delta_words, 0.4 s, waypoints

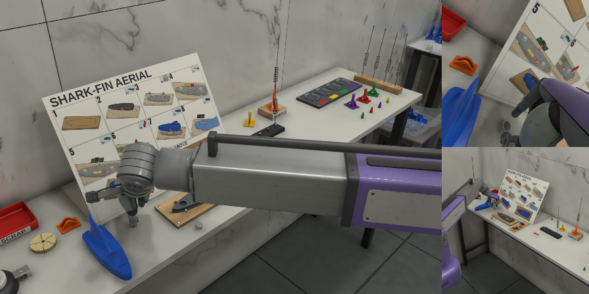R -194 597 652, 0 100 0, -39 0 92, 11, tips 15 26 122, 15 69 123, 6 37 87, -9 32 78, -19 32 71. Base. Camera 629, 0 54 84, 100 0 0

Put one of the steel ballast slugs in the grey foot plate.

R down 17 close 1t500500500i499500500m500500500r500500499l500501500 B500500500
